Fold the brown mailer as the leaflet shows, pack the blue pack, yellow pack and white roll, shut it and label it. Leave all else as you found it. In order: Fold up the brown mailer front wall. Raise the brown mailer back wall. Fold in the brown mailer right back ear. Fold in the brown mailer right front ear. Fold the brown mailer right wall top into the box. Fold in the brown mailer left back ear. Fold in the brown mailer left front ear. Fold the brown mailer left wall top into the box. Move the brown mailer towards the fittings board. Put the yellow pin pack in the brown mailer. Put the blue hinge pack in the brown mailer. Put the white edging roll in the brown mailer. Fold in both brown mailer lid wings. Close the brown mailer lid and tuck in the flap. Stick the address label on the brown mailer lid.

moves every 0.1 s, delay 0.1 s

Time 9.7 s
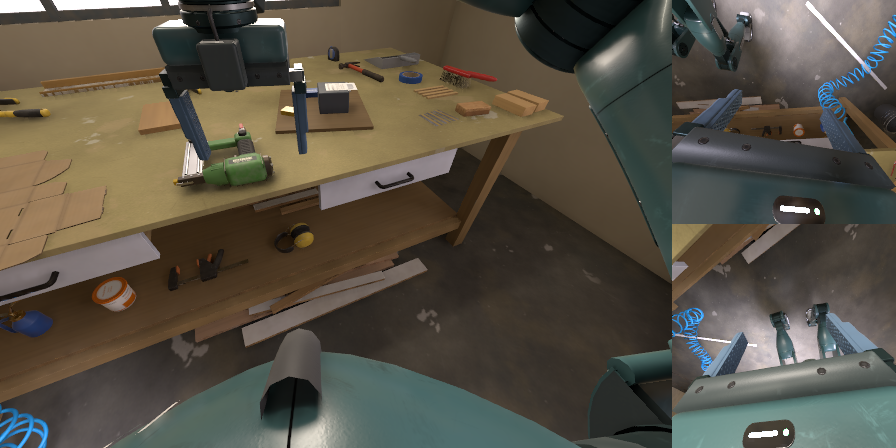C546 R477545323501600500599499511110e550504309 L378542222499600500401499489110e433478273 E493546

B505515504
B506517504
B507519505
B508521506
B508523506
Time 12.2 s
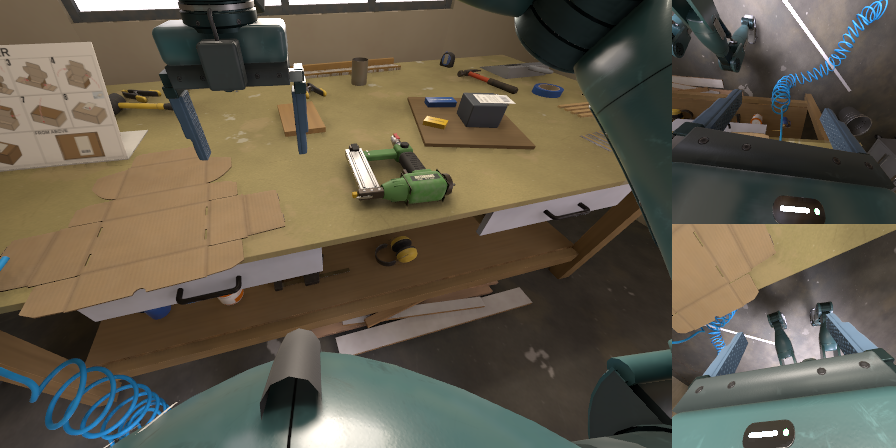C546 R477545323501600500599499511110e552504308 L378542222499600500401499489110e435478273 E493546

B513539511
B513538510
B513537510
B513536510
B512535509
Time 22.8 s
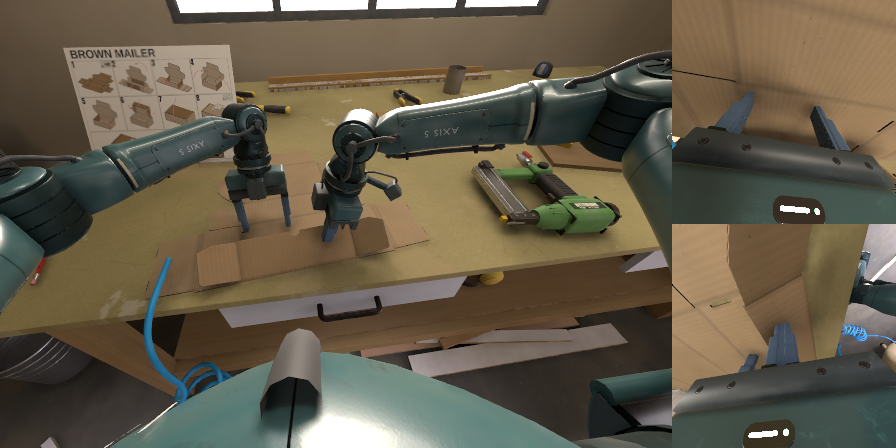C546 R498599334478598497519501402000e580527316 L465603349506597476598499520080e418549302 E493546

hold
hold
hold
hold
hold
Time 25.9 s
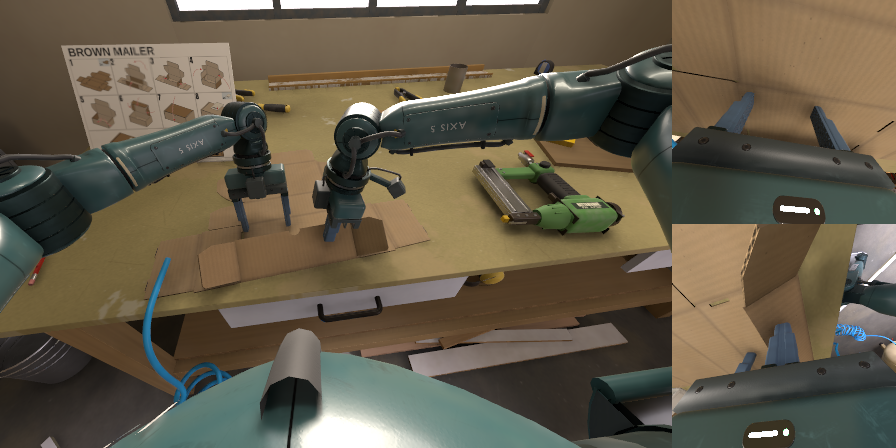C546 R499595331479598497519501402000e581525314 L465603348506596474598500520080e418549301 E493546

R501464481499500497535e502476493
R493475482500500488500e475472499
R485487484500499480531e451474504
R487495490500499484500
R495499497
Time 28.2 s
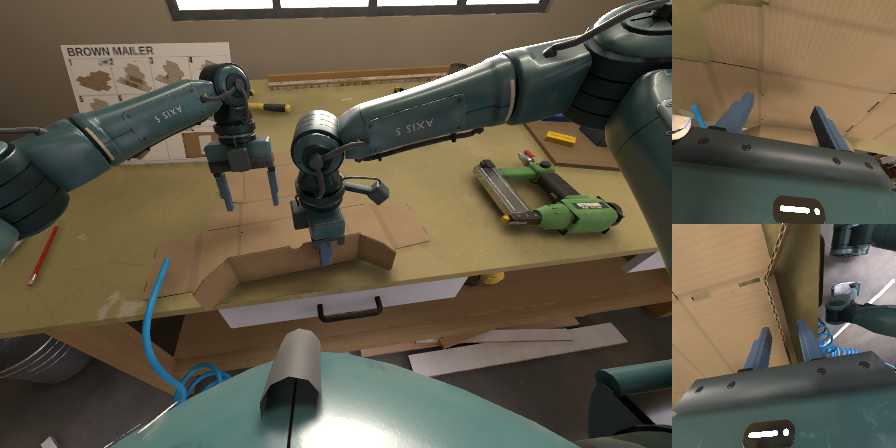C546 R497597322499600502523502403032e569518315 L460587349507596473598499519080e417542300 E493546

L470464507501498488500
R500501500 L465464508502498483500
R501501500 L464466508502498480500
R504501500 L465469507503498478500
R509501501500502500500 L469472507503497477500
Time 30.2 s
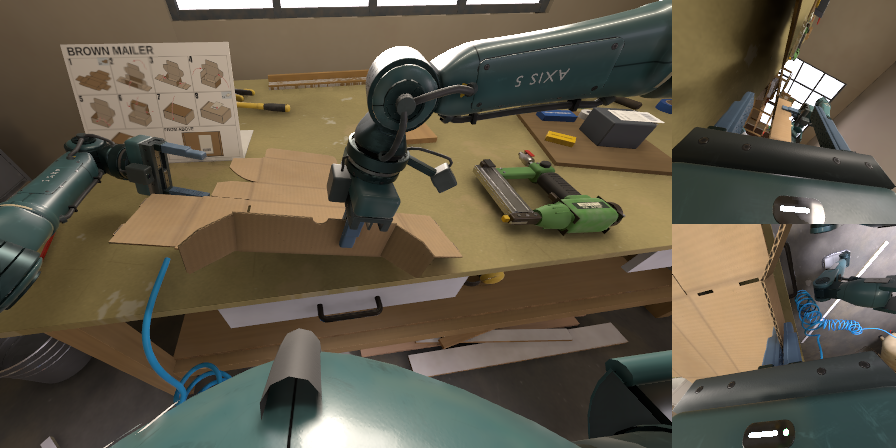C546 R506577313479598498511500401003e591511305 L437578358598518494518404519080e402561289 E493546

hold
hold
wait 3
R500499499
hold
R500499499
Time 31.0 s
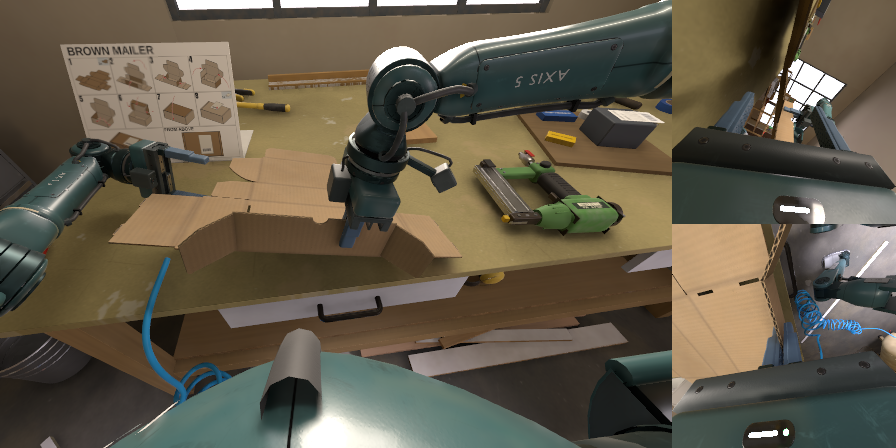C546 R506577313479598498511500401003e592512305 L437580358598518494519404519080e403562289 E493546

hold
hold
B501500500
B510500500
L500501500 B523500500
R500501502 B533500500
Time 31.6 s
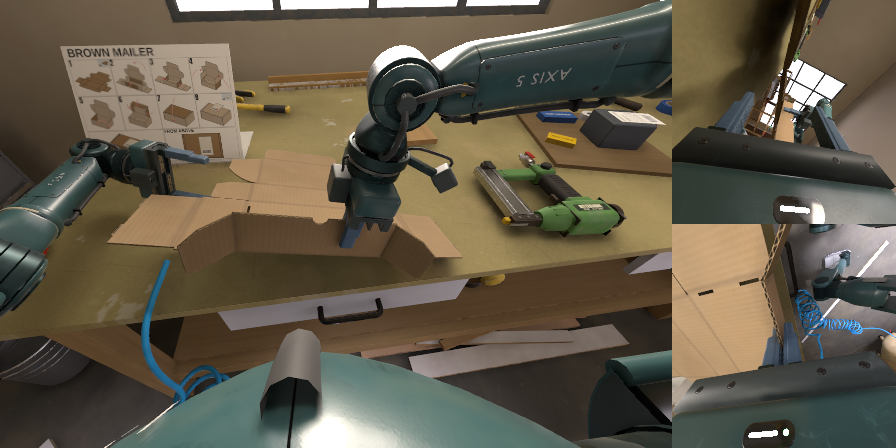C546 R506577313479598498511500401003e591512306 L437580358598518494519404519080e403562290 E493546

B532500500
B519500500
hold
hold
hold
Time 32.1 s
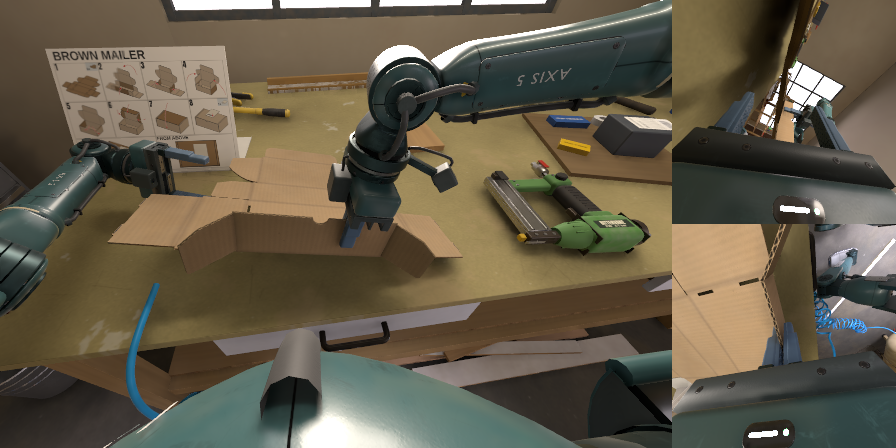C546 R506577313479598497511500401003e592512305 L437580358598518493519404519080e403562290 E493546

hold
hold
hold
L509501499500500500484
L519503498500499500467
L528505498
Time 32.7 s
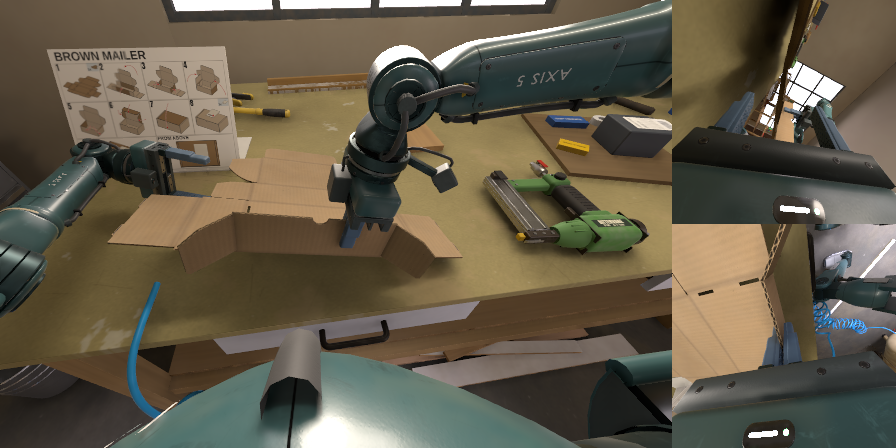C546 R506577313479598498511500401003e592512305 L439580358598518494519404519077e403563289 E493546

L534506497500499500465
L539507497
L537507498500500500476
L527505499
L516502499500500500468
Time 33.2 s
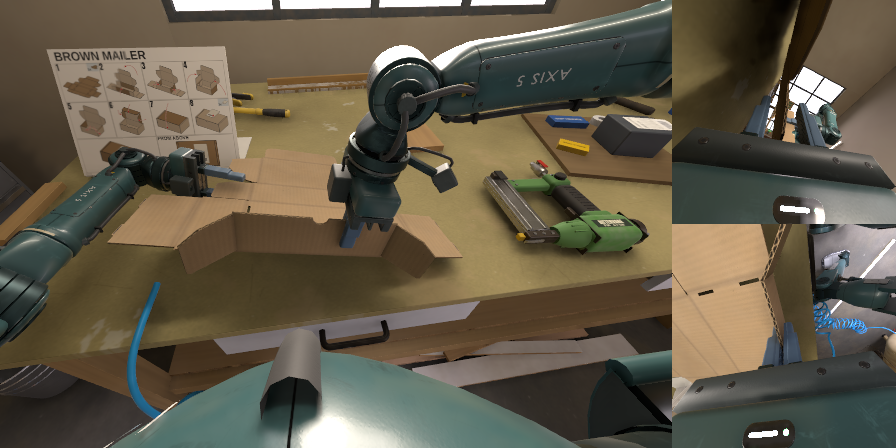C546 R506577313479598498511500401003e592512305 L457584356598518494519404520032e401571284 E493546

L507501499
L503501500
hold
L500500500502500500500
L500497500506501500500
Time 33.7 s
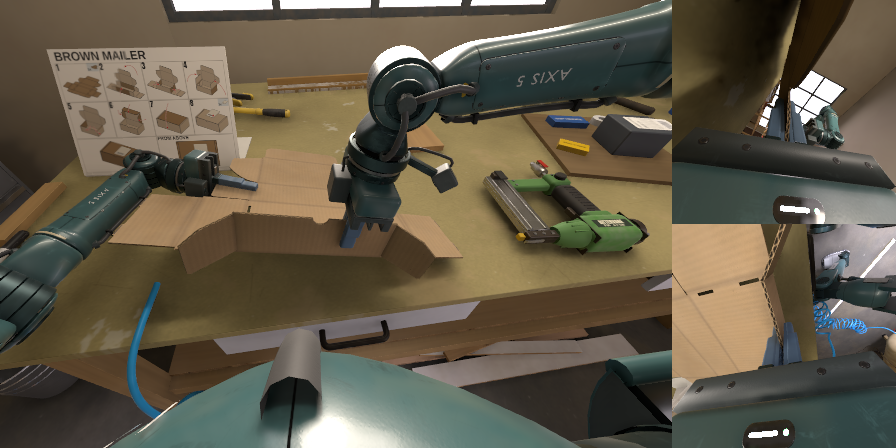C546 R506577313480598498511500401003e592512305 L461584356598518494519404520003e402572284 E493546

R500500501500499500500 L501495501511502501500
L502492501517504501500
R499500501501499499500 L502492500522505501500
R498501500501499498500 L501492498527506501500
R497503501501499498500 L500494498531506501500
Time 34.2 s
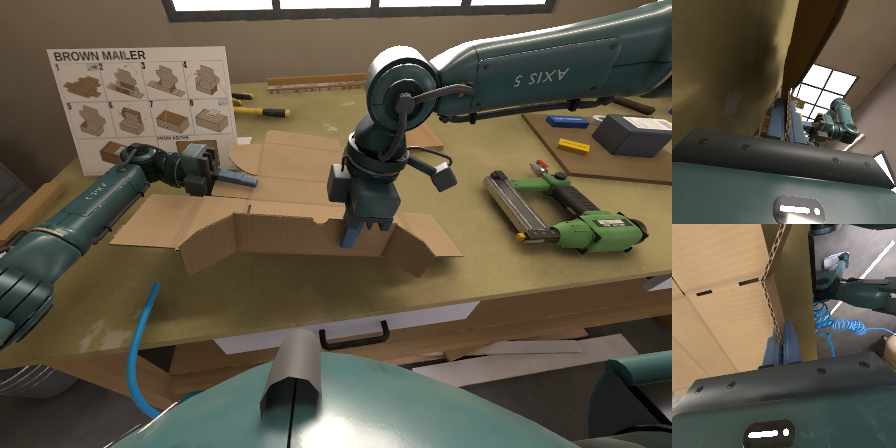C546 R506577313481598498512500401003e591511305 L462581357598520495520402496003e402571284 E493546

R496506503501500497500 L499498499532507501500
R494509506501500497500 L498501501532507501500
R493512509500500496500 L496503501532506500500
R492515510500500496500 L495505501532505500500
R491517512501500496500 L494509501533505500500
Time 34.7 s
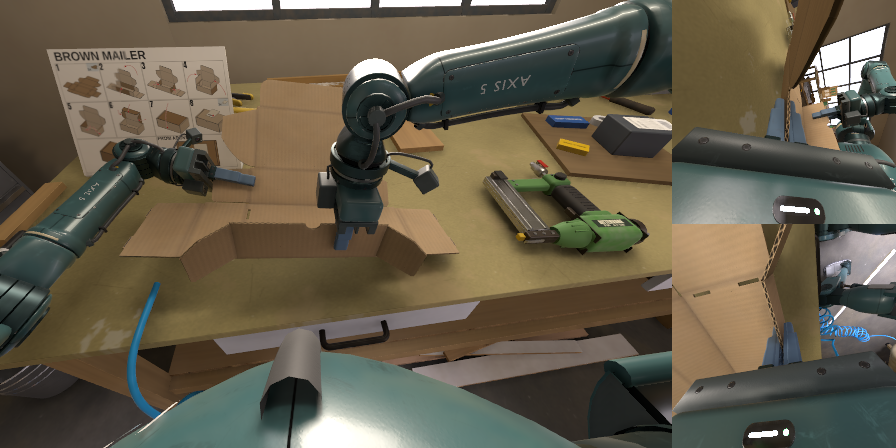C546 R503581315487599498512499401003e584512308 L461580357597522499517420442003e401573283 E493546

R490518513502500496500 L493512501533504500500
R490517513502500496500 L493514500533504501500
R490516513502500496500 L493514500534503501500
R492516513501500496500 L494514498533503501500
R492514511501500497500 L495514497530502502500
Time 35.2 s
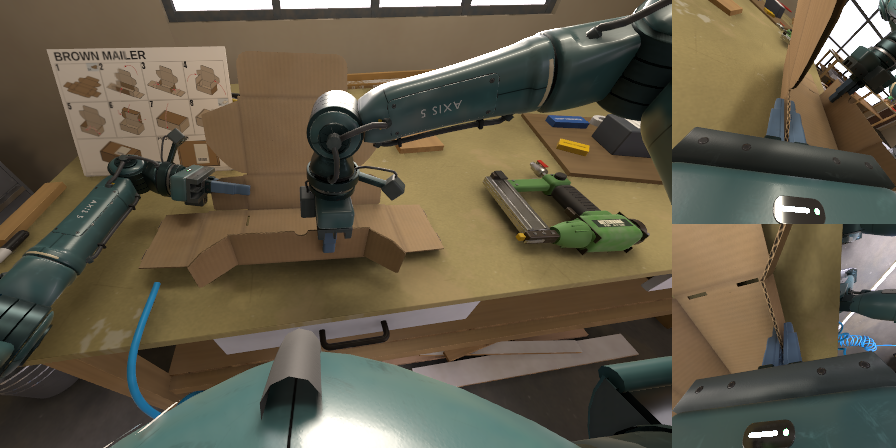C546 R499591321495600499512500401003e574515313 L457586358598520507513469406003e401578279 E493546

R494511509501500498500 L497512498520501502500
R496507506502500498500 L498508500510501501500
R497504504 L499506501503501500500
R498502503501501499500 L500504501
L501502500
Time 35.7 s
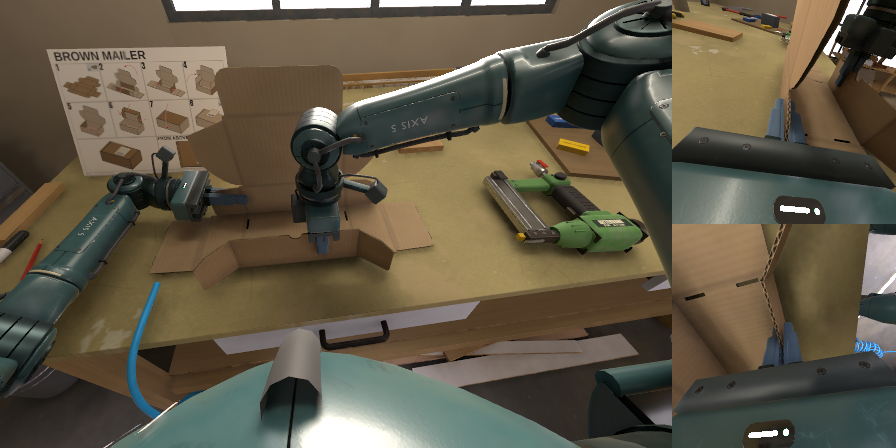C546 R496597325499600500513500401003e568518315 L455591357598517512512500401003e401583276 E493546

L502501500500501501500
hold
hold
R499498501501500500527
hold
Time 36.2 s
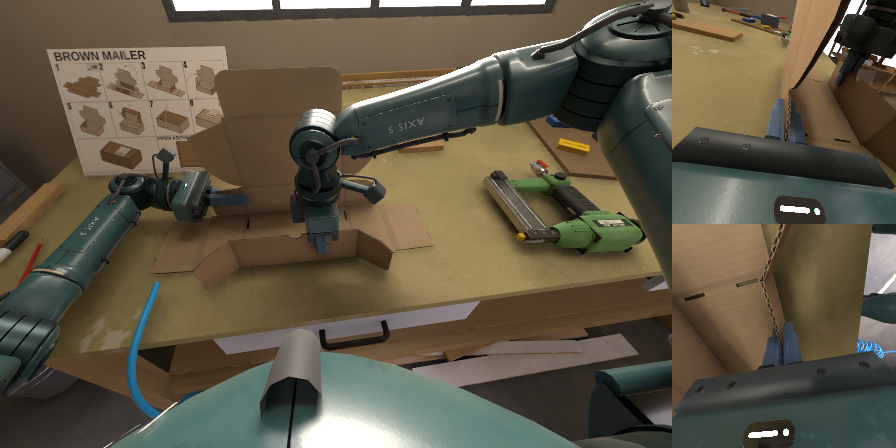C546 R496597325500600499512500401003e567519315 L454591358598516512512501401003e401582276 E493546

hold
R501500499
hold
hold
R500499500
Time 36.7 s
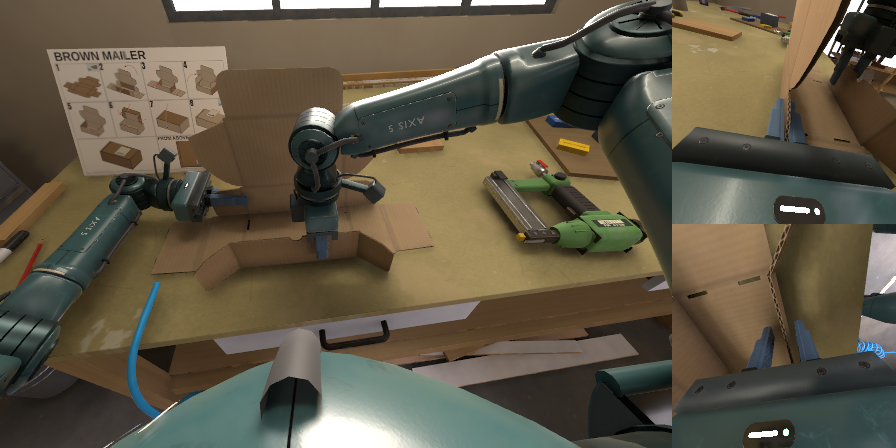C546 R496597326500600500512500401030e567518315 L455592358598517512512500401003e402582276 E493546

R500492500
R500483500
R500470499e501483494
R500463500500500500495
R504471502500498502500
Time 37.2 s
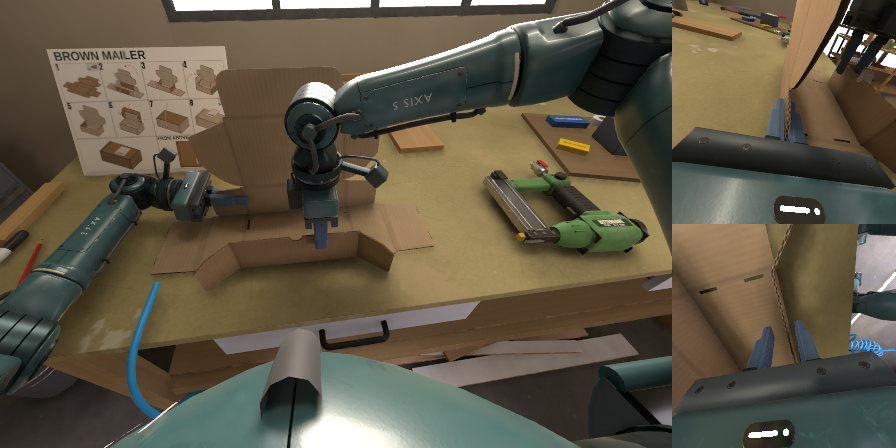C546 R496587326500600501512501401030e568514314 L455591358598517511512500401003e402582276 E493546

R512485505501495505488
R526494510504487511500
R538496516508479518493
R548497521510473523500
R550496523512471525491
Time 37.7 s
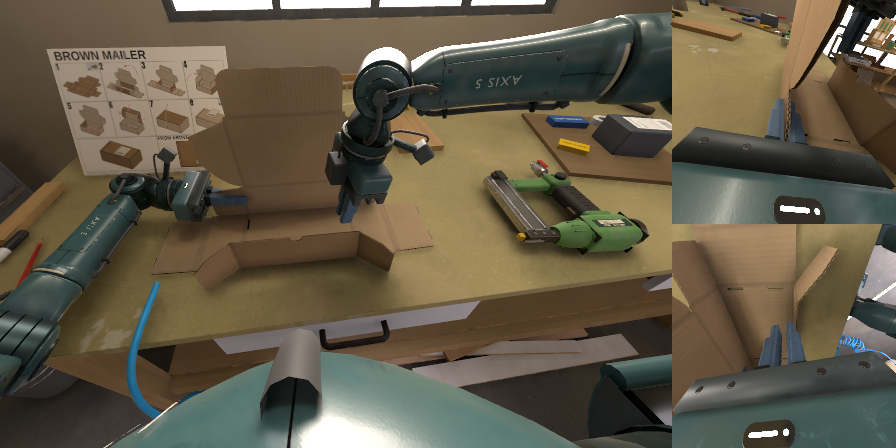C546 R508580331478597506534513407009e588515308 L455591358598516512512500401003e402582276 E493546

R548496524514472524500
R542496525515474523500
R534501530518476521500e532538470
R528508535522479520500
R522516540524482519500
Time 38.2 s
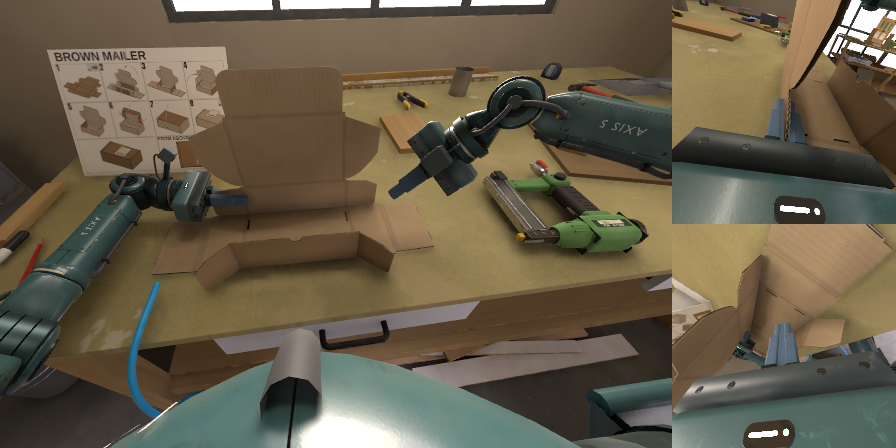C546 R531580345436576509558556440000e619536289 L455592358598517512512500401003e402583276 E493546

R517520544525485518500
R507521546521488515500
R498518546516491511500
R486514539510494508500
R476511529506497505500
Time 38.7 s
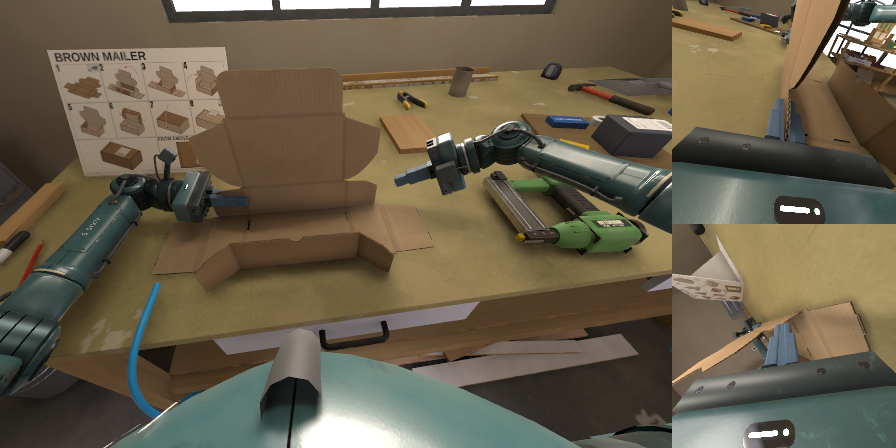C546 R536590369415550515546586478000e616552291 L455592358598516511512500401003e402583276 E493546

R466508516
R460506503e482502516
R467504495501500499500e491499508
R480503492502500500500e498499502
R495502483504500499500e511497492
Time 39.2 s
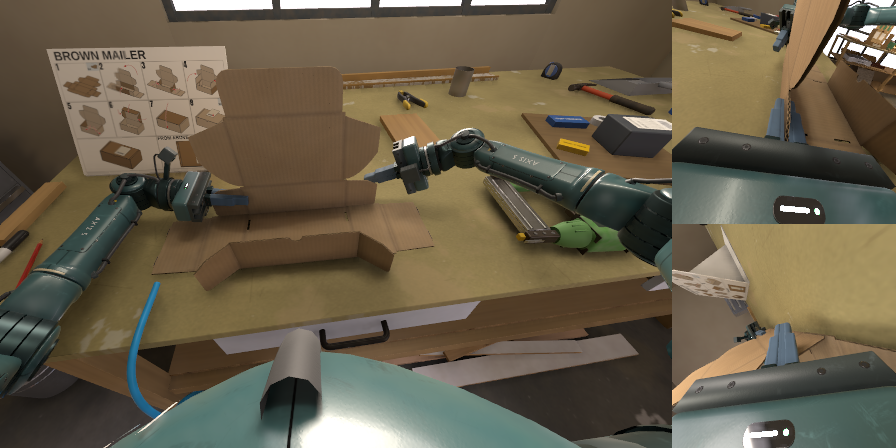C546 R519594373413547516544588483000e605557300 L455591358598516512512500401003e402583276 E493546

R506501472508500498500
R506500466511499497500
R497501466513498495500
R486503471513498491500
R477504476512498488500
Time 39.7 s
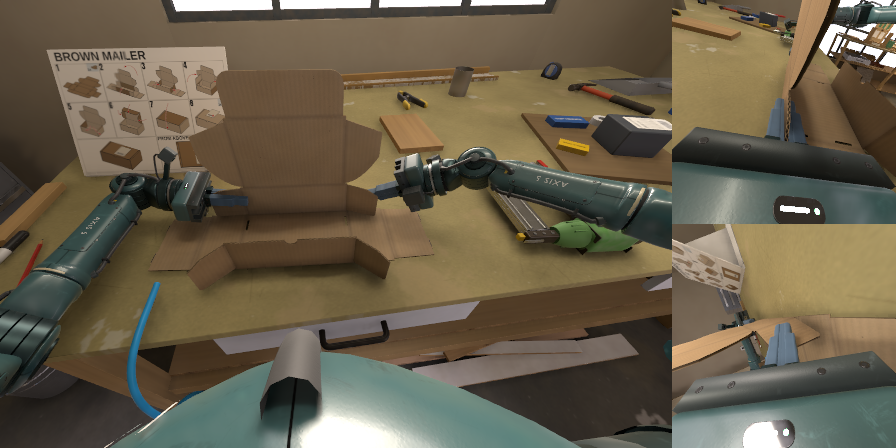C546 R519595358416549523550586499000e615555292 L454592358598517511511500401003e402582276 E493546

R471505482510497481500
R469506489507495473500
R471505500506496469500
R472506508506497470500
R476504513505498477500 L501500500
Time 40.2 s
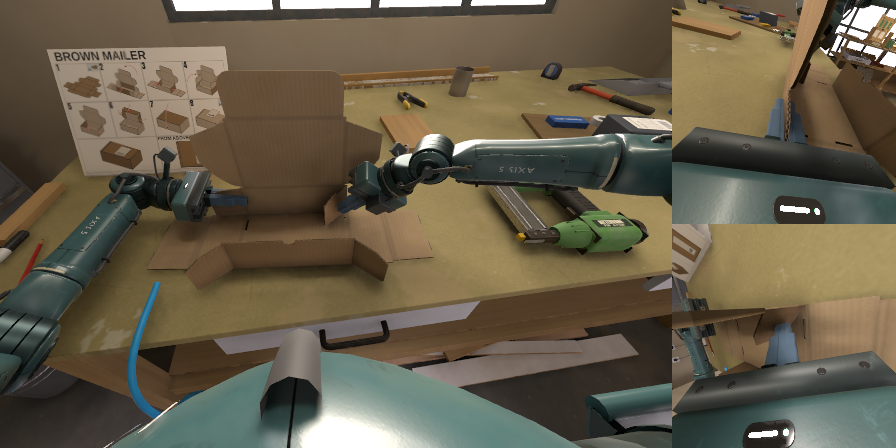C546 R505597352438573527578561515000e605539303 L454592358598517511511500401003e402582277 E493546

R483502514502500486500
R491501510500501493500
hold
R502499496
R507498488499500501500
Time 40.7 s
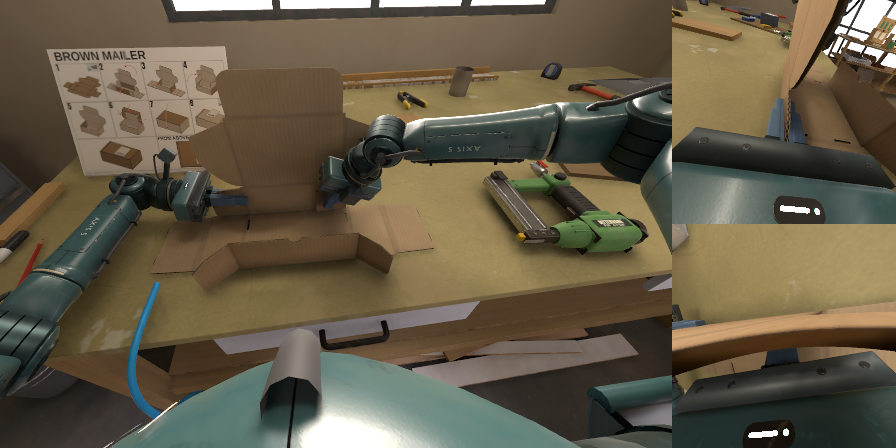C546 R498598357457585530590540518000e589533312 L455592358598517512512500401003e401582276 E493546

R514496480496499502500
R521494474493498502500e526495486
R528488471489497500500
R533481471486496498500
R530472469489497496500
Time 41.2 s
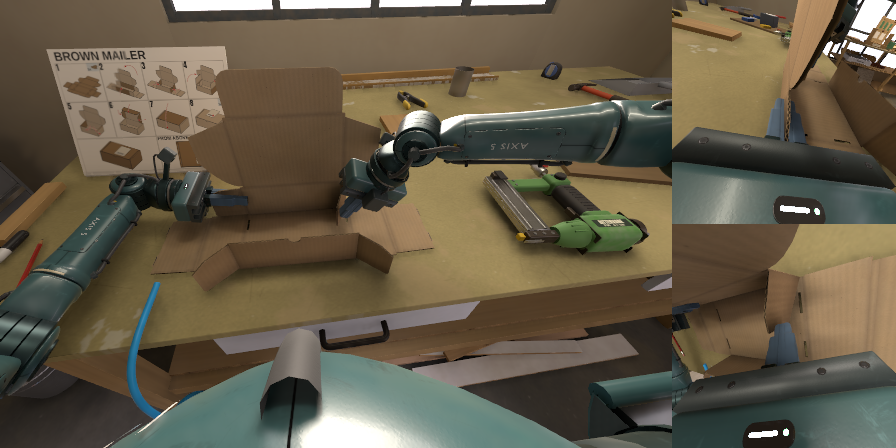C546 R508593345455587518589543515000e600531306 L455591358598516511512500401003e402582276 E493546

R523466465496499493500
R516474458499503491500
R511487452500508491500
R508502456499511494500e505487492
R505513466499512497500
